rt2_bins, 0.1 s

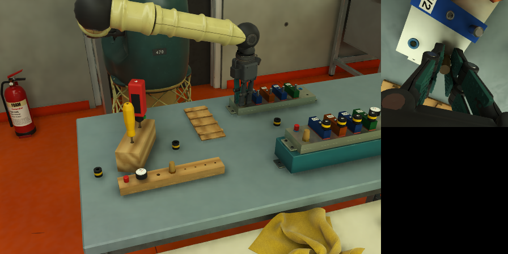R 584 210 55, 0 0 -100, 98 20 0, 13. Base. Camera 1681 -320 677, -82 25 -52, 30 95 -2

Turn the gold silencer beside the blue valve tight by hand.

0 128 128 128 128 128 88 255 128 128 128
